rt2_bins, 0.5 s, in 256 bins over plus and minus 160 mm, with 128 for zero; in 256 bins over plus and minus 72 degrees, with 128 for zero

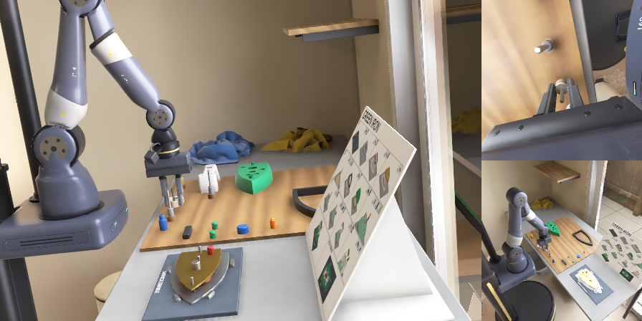R 318 28 838, 0 0 -100, -100 0 0, 23. Base. Camera 591 -1496 1269, -6 97 -22, 99 3 -12

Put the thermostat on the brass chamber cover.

0 139 82 185 128 128 128 228 128 128 128
